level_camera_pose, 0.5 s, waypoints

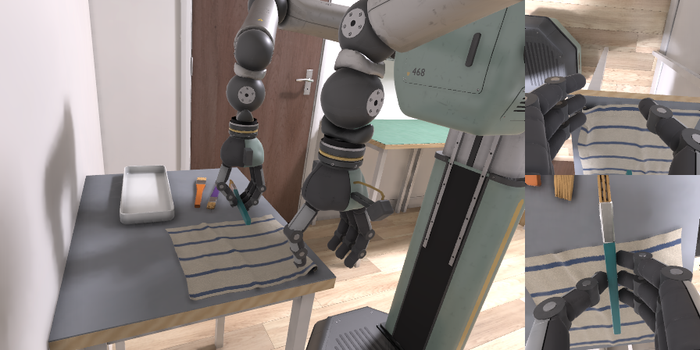R -23 313 644, 1 100 0, 96 -1 30, 5, tips 0 -12 145, 23 11 146, 0 11 147, -23 11 146. L 117 278 411, 0 100 0, -92 0 -38, 55, tips 0 37 145, 23 -36 146, 0 -36 146, -23 -36 146. Base. Camera 380, 3 36 93, 100 -9 0
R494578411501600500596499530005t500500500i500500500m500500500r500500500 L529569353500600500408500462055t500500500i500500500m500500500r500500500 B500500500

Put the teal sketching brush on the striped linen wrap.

R508582392501600500592499539000t500509497i500495498m500494498r500496499 L529569352500600500408500462056i500499500m500499500r500499500
